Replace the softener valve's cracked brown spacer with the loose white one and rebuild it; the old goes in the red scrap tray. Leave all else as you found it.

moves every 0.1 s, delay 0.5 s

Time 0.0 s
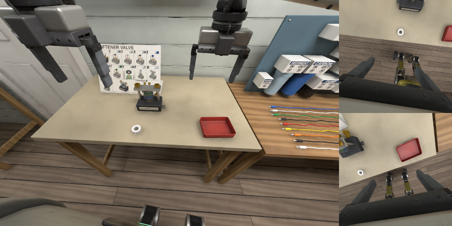C547 R534548330500600500598500482110e588504284 L452537308500600500598500482110e394483265 E510546

hold
B505500505
B517500519
B532501537
R499502503 L499501503 B545502552
B552503560
R498500501 B552503561
R499500500 B547502555
B536502542
B522501525
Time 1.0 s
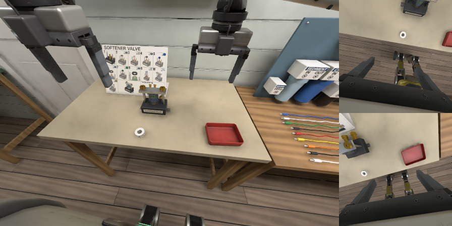C547 R534548330500600500598500482110e588504284 L452536308500600500598500482110e394483265 E510546

hold
R501498497 L501499498
hold
hold
hold
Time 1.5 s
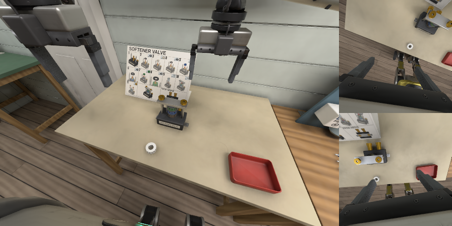C547 R533548330500600500598500482110e588504283 L452537308500600500598500482110e394483264 E510546

hold
L500500499
hold
hold
E495501
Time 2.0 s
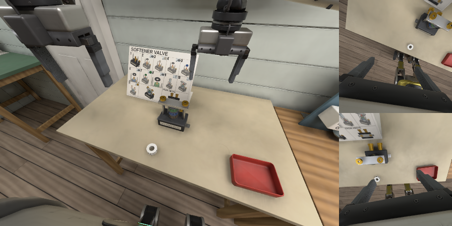C547 R534548330500600500598500482110e588504284 L452536309500600500598500482110e394483265 E510546

E478507
E458513
E448516
E459512
hold
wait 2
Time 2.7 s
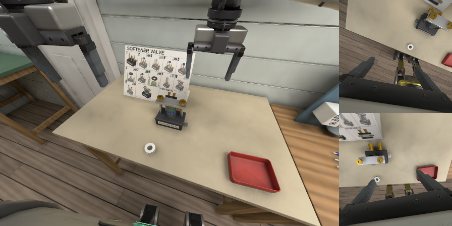C548 R526547332500600500599500490110e584504290 L446536305500600500599500490110e392483257 E506548

hold
hold
hold
hold
L499500500
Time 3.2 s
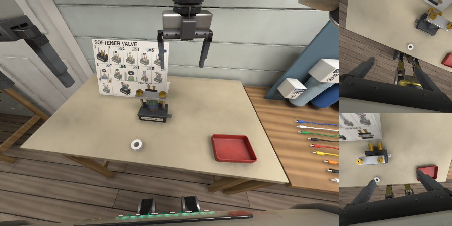C551 R511546335500600500600500504110e574503302 L436535297500600500600500504110e389482242 E497550

L497499501501499500500
L493498502501497499500
L489497503502495498500e496504492
L485496504503494497500e494505489
L482495504503493496500e493507487
L478496505503492496500e491510486
L475496505504491495500e490513485
L472497504504490494500e489516483
L470499503504489494500e488519483
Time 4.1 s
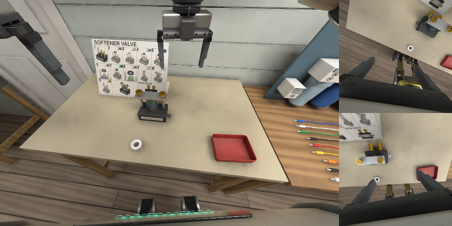C551 R511546335500600500600500504110e574503302 L432534298502600503600498509110e387484238 E497550

L469502503503489493500e488522485
L468505503503489492500e488525486
L469509503503490491500e488528487
L471512504503491490500e488531491
L474516505502492490500e489532495
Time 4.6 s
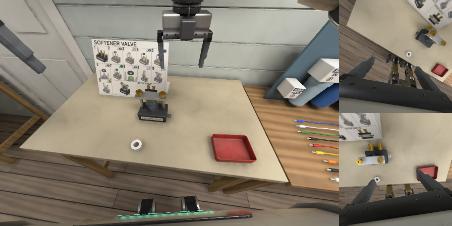C551 R511546335500600500600500504110e574503302 L418532300511599511596486526110e381492230 E497550

L478521507500493490500e491531500
L483524509499495490500e492533505
L488526512499496490500e493535510
L495527515499498491500e494533515
L501528518498501493500e497530520
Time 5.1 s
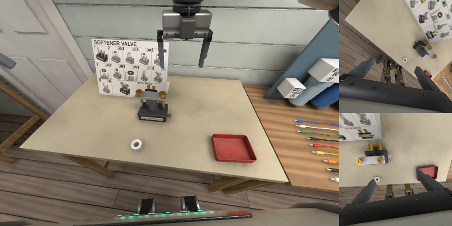C551 R511546335500600500600500504110e574503302 L402537302526595519585468542110e374509224 E497550

L507528520497503494500e498528525
Re499499500 L511526522497504495500e501523528
L515523524497505498500e503517532
L519519526497506500500e505511535
L521517525497507502500e507506535
